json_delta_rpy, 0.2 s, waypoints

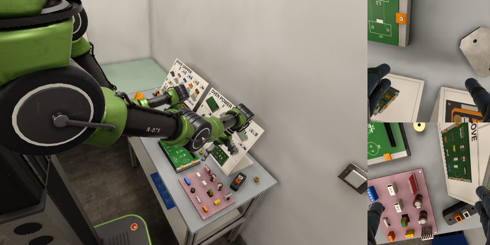R 594 9 138, 0 0 -100, 100 0 0, 126, tips 0 -75 146, 12 74 147, -12 74 147. L 537 374 84, 17 -3 -98, -21 98 -7, 107, tips 0 62 147, 12 -62 148, -12 -62 148. Base. Camera 162 -484 847, 33 69 -64, 92 -38 7

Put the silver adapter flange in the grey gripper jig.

{"right": {"position": {"x": 0.0, "y": 0.1, "z": 0.3}, "rotation": {"roll": 0.0, "pitch": -0.1, "yaw": 0.0}}, "left": {"position": {"x": -40.8, "y": 89.6, "z": -31.8}, "rotation": {"roll": 1.5, "pitch": 10.0, "yaw": -44.4}, "grip": 0.91, "thumb": {"thumb_x": 0.0, "thumb_y": 5.1, "thumb_z": -1.4}, "index": {"index_x": 0.0, "index_y": -3.3, "index_z": -1.4}, "middle": {"middle_x": 0.0, "middle_y": -3.3, "middle_z": -1.4}}}
